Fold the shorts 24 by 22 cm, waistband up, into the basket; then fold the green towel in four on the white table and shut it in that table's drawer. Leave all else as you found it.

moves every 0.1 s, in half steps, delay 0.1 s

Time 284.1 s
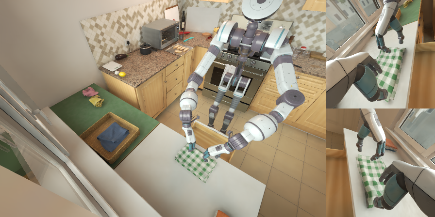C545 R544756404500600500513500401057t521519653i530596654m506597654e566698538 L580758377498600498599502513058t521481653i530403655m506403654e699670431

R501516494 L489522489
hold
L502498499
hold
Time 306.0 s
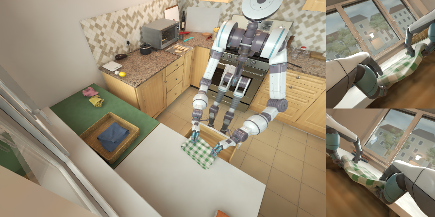C545 R556771421481577439477436427008t523546650i530573652m506575653e605739583 L592772392446577466564564541039t522472653i530414654m506413654e734725478

Rm500498500 L502500503t500495500i500504500m500504500
Rm500498500 L504502502t500495500i500504500m500504500
R500502503t500505499i500495499m500497500 Lt500495500i500504500m500504500
L503500500t500495500i500504500m500504500
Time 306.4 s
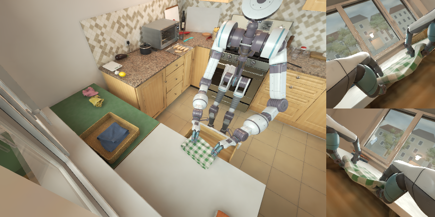C545 R557770421481577439477436427007t522546651i530572653m506574653e605739583 L593772393446577466564564541029t521467653i530418654m506418654e735725479

Rt500507498i500494498m500496499 L502500503t500495500i500504500m500504500
Rt501510497i499491498m500495499 L502502503t500495500i500504500m500504500
Rt501513496i499490497m501495498 L501502502t500495500i500504500m500504500
Rt501516495i499488496m501494498 L503502500t500495500i500504500m500504500
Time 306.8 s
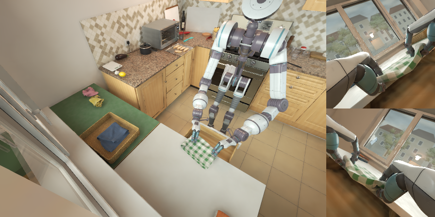C545 R557770422481577439477436427005t523546651i530571653m506572653e605739583 L593772393446577466564564541018t522461653i530423654m506423654e735725479

Rt502518493i500486494m501493497 L503504500t500495500i500505500m500504500
Rt502519493i500485495 Lt500494500i500505500m500504500
Rt502520492i500484494m500493497 Lt499493499i500506500m500505500
Rt502521492 L500500500t499497499i500507500m500505500
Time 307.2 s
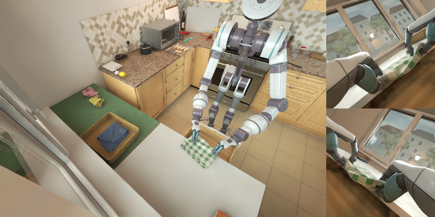C545 R557770422481576438477435427002t523547651i530571653m506570653e605739584 L594772393445576466564564541012t522459654i530427655m506426655e736725479

Ri499483493m500493497 Li500503499m500506499
Rt502522491m500493497 Lt500489497i500507497m500503498
Rm500492497 Lt502477493i500513495m500506497
Lt503468489i499519493m500509496
